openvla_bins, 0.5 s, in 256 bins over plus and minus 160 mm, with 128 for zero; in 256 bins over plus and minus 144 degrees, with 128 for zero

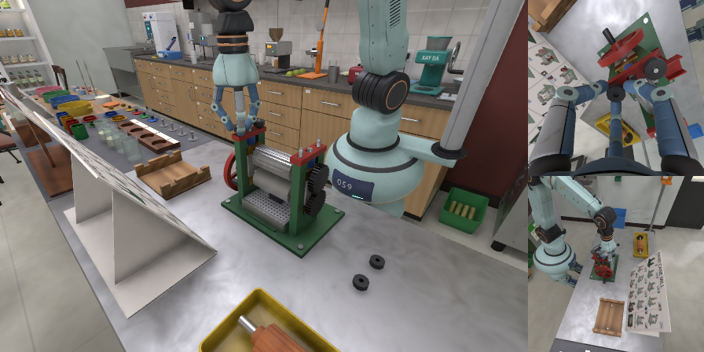R -55 -113 559, 2 85 53, 95 15 -28, 26, tips 0 -22 147, 18 10 147, -18 11 146. Base. Camera 424, -1 -85 -52

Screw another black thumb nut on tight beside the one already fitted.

128 128 128 128 127 128 16 128 132 127 124 126 126 133 125 126 128 128 128
